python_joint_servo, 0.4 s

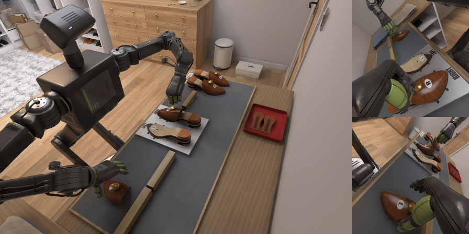R joints 82 82 -82 120 120 -70 -58, 330 -264 90, 0 0 -100, -1 100 0, 96, tips 15 -9 124, 21 102 125, 3 102 125, -13 102 121, -28 102 104. L joints 87 73 -80 121 118 -69 -45, 346 205 123, 1 0 -100, 1 100 0, 0, tips 21 -44 81, 17 -48 125, 6 -43 74, -10 -40 67, -22 -39 60. Torso joints 330. Base. Camera 757 -474 775, -37 62 -69, 88 47 -5
right.servo_j([1.435, 1.435, -1.430, 2.096, 2.092, -1.215, -1.021])
right.gripper.move(0.096)
right.move_thumb(0.015, -0.009, 0.124)
right.move_index(0.021, 0.102, 0.125)
right.move_middle(0.003, 0.102, 0.125)
right.move_ring(-0.013, 0.102, 0.121)
right.move_little(-0.028, 0.102, 0.104)
left.servo_j([1.521, 1.266, -1.405, 2.116, 2.061, -1.202, -0.793])
left.gripper.move(0.000)
left.move_thumb(0.021, -0.044, 0.081)
left.move_index(0.017, -0.048, 0.125)
left.move_middle(0.006, -0.043, 0.074)
left.move_ring(-0.010, -0.040, 0.067)
left.move_little(-0.022, -0.039, 0.060)
torso.move(0.330)
base.move(0.000, 0.000, 0.000)

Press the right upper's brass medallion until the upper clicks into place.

right.servo_j([1.401, 1.437, -1.447, 2.094, 2.067, -1.183, -1.045])
right.move_ring(-0.013, 0.102, 0.122)
right.move_little(-0.027, 0.101, 0.104)
left.move_middle(0.006, -0.044, 0.075)
left.move_little(-0.022, -0.038, 0.060)
base.move(0.000, 0.000, 0.001)
